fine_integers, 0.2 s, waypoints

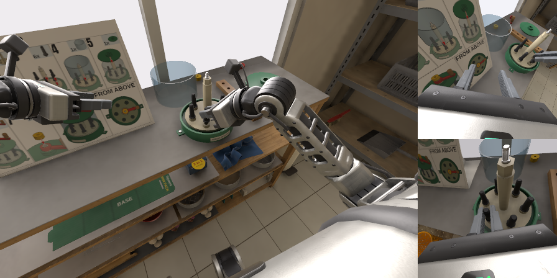R 465 -170 90, 71 37 -60, 47 -88 0, 13. L 532 83 156, 52 -63 -57, -77 -64 0, 52. Base. Head -23 49. Camera 112 -30 415, 60 -25 -76, -39 -92 0
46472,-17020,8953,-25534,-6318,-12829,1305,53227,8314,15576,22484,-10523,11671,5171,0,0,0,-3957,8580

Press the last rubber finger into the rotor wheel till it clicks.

46505,-16989,7771,-25485,-6402,-12824,5,53251,8289,15550,22485,-10523,11670,5171,-20,1,1,-3957,8580
